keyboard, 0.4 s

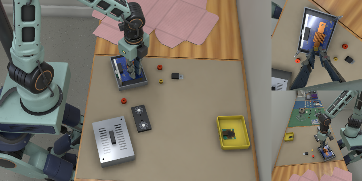R -15 1114 850, 1 100 0, 70 0 71, 15. Base. Camera 1176, -1 82 57, 100 1 0

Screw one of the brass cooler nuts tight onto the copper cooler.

> a6 s1 e48 x15
